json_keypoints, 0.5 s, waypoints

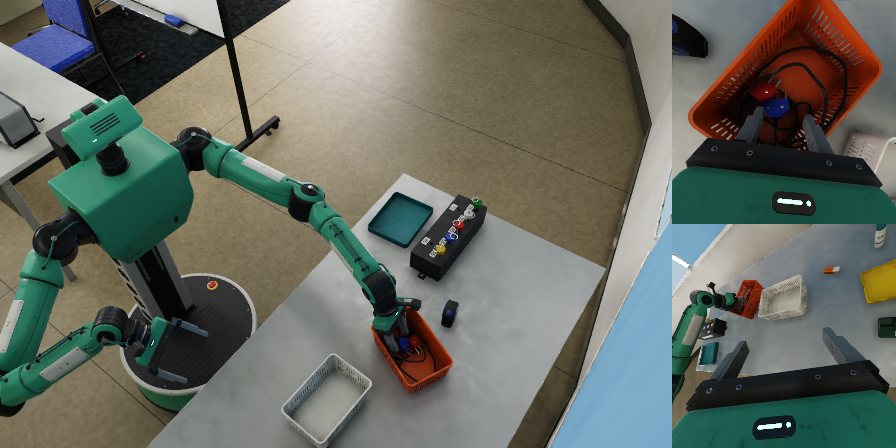R 600 -213 286, 66 46 -59, 22 -87 -44, 110. L 892 249 68, 38 0 -93, 19 -98 8, 58. Camera 1341 -430 1535, -46 46 -76, 75 66 -5
{"right": {"points": [521.0, -268.4, 357.7, 585.7, -156.1, 314.8, 614.1, -269.5, 258.0]}, "left": {"points": [846.6, 249.7, 178.9, 899.4, 211.0, 71.1, 884.9, 287.4, 64.7]}}

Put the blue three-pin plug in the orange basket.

{"right": {"points": [520.6, -268.0, 357.9, 585.3, -155.8, 314.9, 613.8, -269.3, 258.2]}, "left": {"points": [777.5, 274.9, 306.6, 846.9, 238.4, 207.7, 831.5, 314.5, 199.6]}}
